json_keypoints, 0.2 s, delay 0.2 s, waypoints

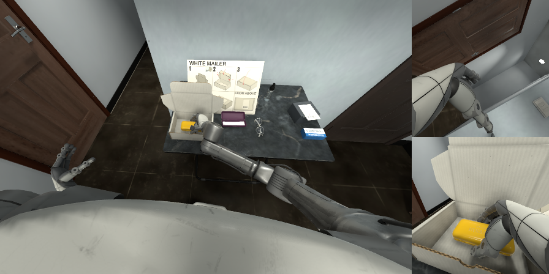R 596 168 31, 7 56 -83, 99 6 13, 60, tips 12 12 134, 26 88 136, 7 88 135, -10 87 131. L 282 547 186, 94 -29 17, -29 -96 -4, 104, tips 9 10 133, 25 -112 135, 7 -113 135, -11 -113 131. Base. Camera 120 13 700, 52 8 -85, 16 -99 0
{"right": {"points": [587.0, 101.5, 130.0, 556.2, 166.1, 25.6, 635.6, 170.8, 36.0], "thumb": [12.2, 11.9, 134.1], "index": [25.7, 88.2, 135.5], "middle": [6.8, 88.2, 135.5], "ring": [-10.4, 87.3, 131.2]}, "left": {"points": [168.8, 582.4, 165.9, 263.7, 488.2, 184.0, 299.7, 606.5, 188.4], "thumb": [8.8, 9.9, 133.1], "index": [24.9, -112.5, 134.8], "middle": [6.5, -112.5, 135.3], "ring": [-11.4, -113.2, 131.3]}, "base": [0.0, 0.0, 0.000]}

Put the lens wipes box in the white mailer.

{"right": {"points": [587.9, 102.9, 130.4, 551.1, 165.9, 24.9, 640.7, 172.3, 36.4], "thumb": [11.6, 7.0, 133.2], "index": [24.6, 95.2, 135.5], "middle": [6.9, 94.2, 135.5], "ring": [-11.4, 94.9, 131.1]}, "left": {"points": [168.6, 583.0, 166.4, 263.6, 488.8, 184.5, 299.5, 607.0, 189.1]}, "base": [0.3, -0.2, 0.000]}
